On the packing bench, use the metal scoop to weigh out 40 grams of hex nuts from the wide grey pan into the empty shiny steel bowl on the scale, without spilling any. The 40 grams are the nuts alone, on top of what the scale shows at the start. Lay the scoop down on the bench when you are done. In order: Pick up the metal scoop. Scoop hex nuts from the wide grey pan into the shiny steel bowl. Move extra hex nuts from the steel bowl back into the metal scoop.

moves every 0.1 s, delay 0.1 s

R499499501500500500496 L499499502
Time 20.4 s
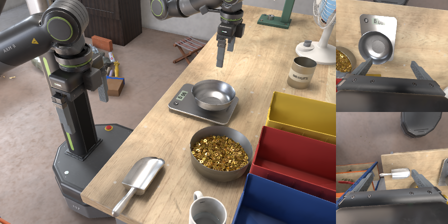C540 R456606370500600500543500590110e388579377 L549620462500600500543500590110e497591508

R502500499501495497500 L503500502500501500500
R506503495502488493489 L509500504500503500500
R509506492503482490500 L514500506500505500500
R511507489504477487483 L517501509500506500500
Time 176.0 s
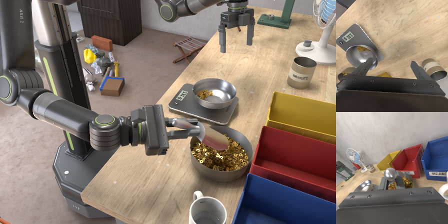C540 R519613375597512522516536408018e403607401 L562622482510598482587500549110e503601530

R499553502
R500520502
R501447502
R498480502
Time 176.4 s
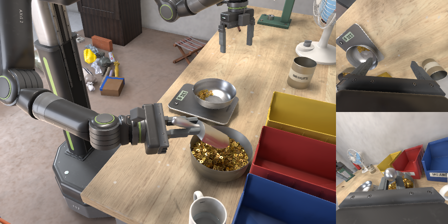C540 R519613375597512522516536408018e403607401 L562622482510598482587500549110e503601530

R497557502
R499563502
R501525503
R500503502
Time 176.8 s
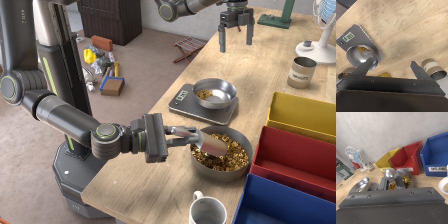C540 R519626375597511522517536408018e405609403 L562621482510598482587500549110e503601530

hold
hold
hold
hold
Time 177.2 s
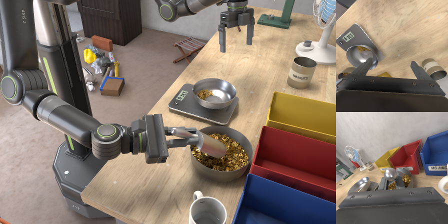C540 R519626375597512522516536408018e405609403 L562621482510598482587500549110e503601530

hold
R492499498502501498500
R483500494504502495500
R477502491505502494500
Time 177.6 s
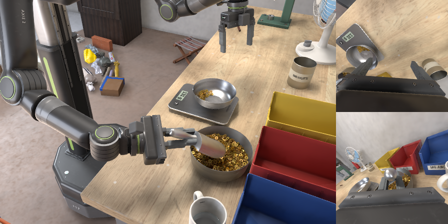C540 R516627374597510521516537409018e404609403 L562621482510598482587500549110e503601530

R476502491506501494500
R478503491504501495500
R481503491502501497500
R483503492
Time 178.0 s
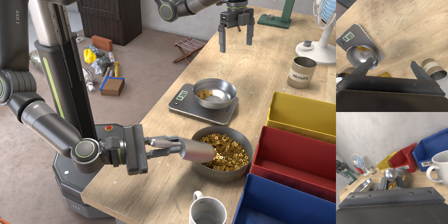C540 R507628369598501520517542411018e398608403 L562621482510598482587500549110e503601530

R484502493
R486502494
R488503495
R488503495
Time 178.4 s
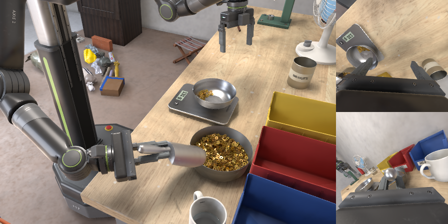C540 R500629366598498520519543412018e394607401 L562621483510598482587500549110e503601530

R488503494
R488503494
R488503494
R487503494
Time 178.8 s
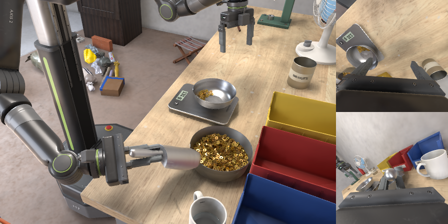C540 R496629363598497520519543412018e392606400 L562621482510598482587500549110e503601530

R488501495
R493495498498500505500
R500485501498500504500
R504482504498500504500
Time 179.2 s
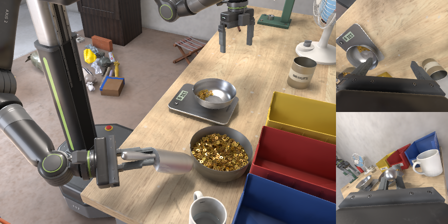C540 R492628361598503519516542411018e387604398 L562621482510598482587500549110e503601530

R508483507498500503500
R517486511498500503500
R527490515498500503500
R531492518498500503500
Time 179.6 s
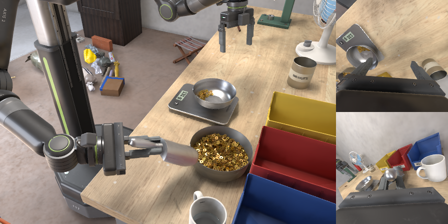C540 R498622364598509519514540410018e386603397 L562621483510598482587500549110e504601530

R531493518498500503500
R525493515498500503500
R518494512499500502500
R508496507499500501500
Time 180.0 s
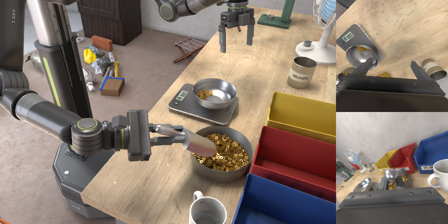C540 R511620371597514519512538408018e394606399 L562621482510598482587500549110e503601530

hold
hold
R499499502
hold
hold
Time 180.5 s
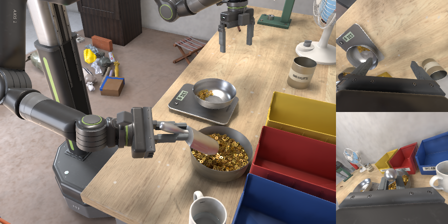C540 R512619372597515518512538408018e396606400 L562621482510598482587500549110e503601530

R500505503510503501500
R499512504520506502500
R497514502522507503500
R494513499519506503500
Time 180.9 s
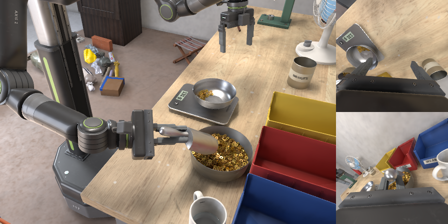C540 R512623372598514516506555417018e396608402 L562621482510598482587500549110e503601530

R489510496512504501500
R486507492505502500500
R486504491
R487503491500500500500
